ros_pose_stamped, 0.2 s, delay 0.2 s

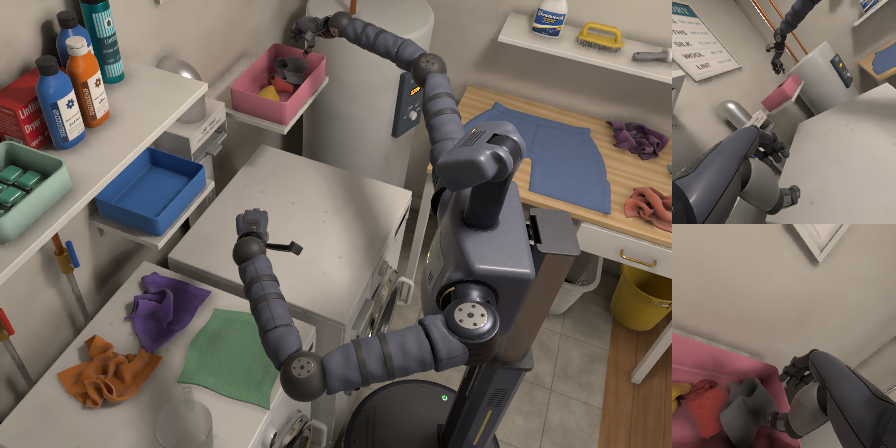R 526 -821 1235, 26 -27 -93, 66 -65 38, 42, tips 15 18 124, 21 75 125, 4 75 125, -13 76 122, -28 78 109. L 541 -124 1091, 6 -43 -90, -12 89 -43, 41, tips 15 -19 124, 21 -75 126, 4 -75 126, -13 -75 122, -28 -78 110. Base. Camera 334 937 2224, 1 -70 -71, -100 -8 6
right_pose: {position: {x: 0.5259, y: -0.8208, z: 1.2351}, orientation: {x: 0.907, y: 0.375, z: 0.071, w: 0.178}}
right_gripper: {position: 0.0418}
right_thumb: {thumb_x: 0.0150, thumb_y: 0.0184, thumb_z: 0.1244}
right_index: {index_x: 0.0210, index_y: 0.0750, index_z: 0.1254}
right_middle: {middle_x: 0.0038, middle_y: 0.0754, middle_z: 0.1250}
right_ring: {ring_x: -0.0126, ring_y: 0.0761, ring_z: 0.1218}
right_little: {little_x: -0.0275, little_y: 0.0781, little_z: 0.1092}
left_pose: {position: {x: 0.5409, y: -0.1235, z: 1.0914}, orientation: {x: -0.062, y: 0.973, z: -0.222, w: 0.014}}
left_gripper: {position: 0.0411}
left_thumb: {thumb_x: 0.0151, thumb_y: -0.0188, thumb_z: 0.1245}
left_index: {index_x: 0.0212, index_y: -0.0749, index_z: 0.1255}
left_middle: {middle_x: 0.0041, middle_y: -0.0750, middle_z: 0.1255}
left_ring: {ring_x: -0.0128, ring_y: -0.0754, ring_z: 0.1219}
left_little: {little_x: -0.0277, little_y: -0.0775, little_z: 0.1095}
base: {forward: 0.0000, left: 0.0000, turn_left: 0.000}

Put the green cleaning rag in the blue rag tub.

right_pose: {position: {x: 0.5054, y: -0.7617, z: 1.2285}, orientation: {x: 0.889, y: 0.419, z: 0.077, w: 0.166}}
right_gripper: {position: 0.0437}
right_thumb: {thumb_x: 0.0151, thumb_y: 0.0177, thumb_z: 0.1244}
right_index: {index_x: 0.0210, index_y: 0.0760, index_z: 0.1254}
right_middle: {middle_x: 0.0038, middle_y: 0.0759, middle_z: 0.1250}
right_ring: {ring_x: -0.0126, ring_y: 0.0771, ring_z: 0.1218}
right_little: {little_x: -0.0275, little_y: 0.0783, little_z: 0.1092}
left_pose: {position: {x: 0.5405, y: -0.1230, z: 1.0918}, orientation: {x: -0.062, y: 0.973, z: -0.223, w: 0.014}}
left_gripper: {position: 0.0414}
left_thumb: {thumb_x: 0.0147, thumb_y: -0.0183, thumb_z: 0.1245}
left_index: {index_x: 0.0212, index_y: -0.0748, index_z: 0.1255}
left_middle: {middle_x: 0.0042, middle_y: -0.0748, middle_z: 0.1255}
left_ring: {ring_x: -0.0127, ring_y: -0.0754, ring_z: 0.1219}
left_little: {little_x: -0.0276, little_y: -0.0769, little_z: 0.1095}
